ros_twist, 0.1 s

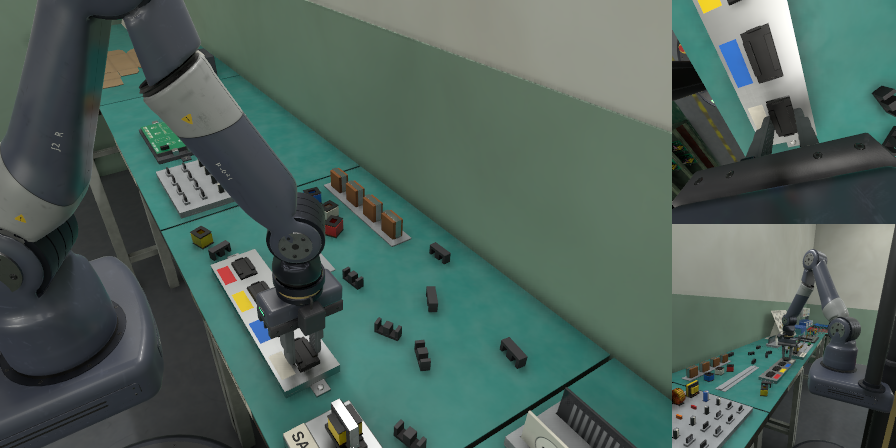R 355 -147 33, -4 3 -100, 100 0 -4, 31. Base. Camera 170 -627 618, 38 72 -58, 87 -49 -5

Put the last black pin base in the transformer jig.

twist: {linear: {x: -0.005, y: 0.004, z: -0.016}, angular: {x: -0.03, y: -0.04, z: 0.00}}
gripper: {position: 0.000}
cmd_vel: {linear: {x: 0.000, y: 0.000}, angular: {z: 0.00}}
